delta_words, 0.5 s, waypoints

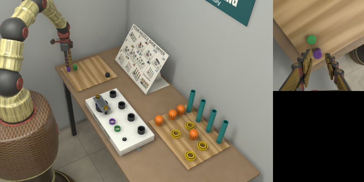R -415 1310 1651, 0 100 -1, 5 -1 -100, 34. Base. Camera 2144, 3 69 73, 100 -4 0

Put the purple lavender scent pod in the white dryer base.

R left 2 down 30 away 3 ccw 1 B500500500
